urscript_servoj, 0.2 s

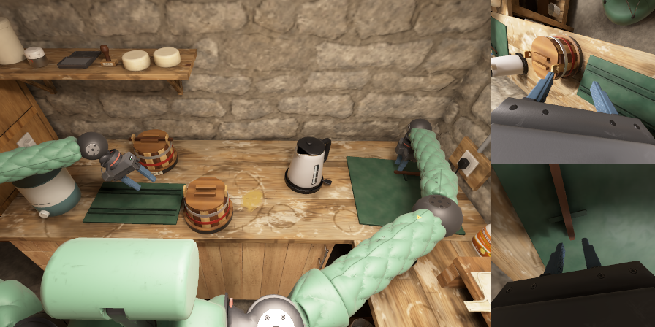R joints 106 67 -119 48 -76 83 79, 770 -938 980, 0 0 -100, -99 17 0, 33. L joints 124 61 -113 129 126 -57 54, 574 149 1146, -3 -56 -83, 4 82 -56, 70. Torso joints 642. Base. Camera -91 -176 1873, 71 -4 -70, -5 -100 0
servoj([1.8538, 1.1631, -2.0829, 0.8449, -1.3199, 1.4550, 1.3796]) # right
rq_move(178) # right
servoj([2.1705, 1.0713, -1.9700, 2.2496, 2.2013, -0.9899, 0.9467]) # left
rq_move(92) # left
set_torso([0.642])
set_base([0.000, 0.000, 0.0000])

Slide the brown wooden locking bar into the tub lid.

servoj([1.8120, 1.1582, -2.0765, 0.8328, -1.3065, 1.4237, 1.3788]) # right
rq_move(196) # right
set_base([0.000, 0.000, 0.0002])
